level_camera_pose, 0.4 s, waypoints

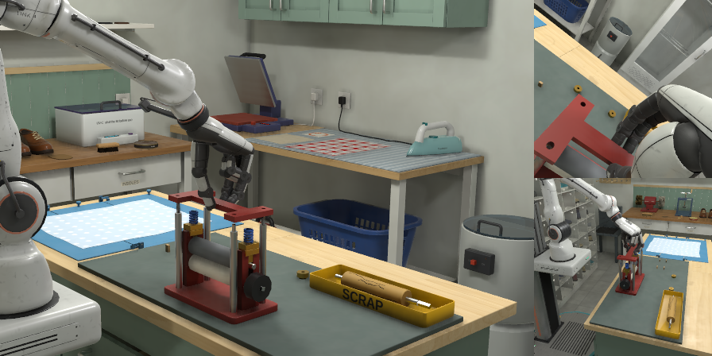R -97 417 1706, 1 100 0, 73 -1 68, 24, tips 21 45 176, 33 90 177, 9 90 177, -14 61 79, -31 59 73. Base. Camera 660, 0 21 98, 100 -1 0
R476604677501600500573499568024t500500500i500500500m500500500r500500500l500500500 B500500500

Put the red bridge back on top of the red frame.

R476607676501600500573499568009t502530489i498484495m499484494r500500499l501500501
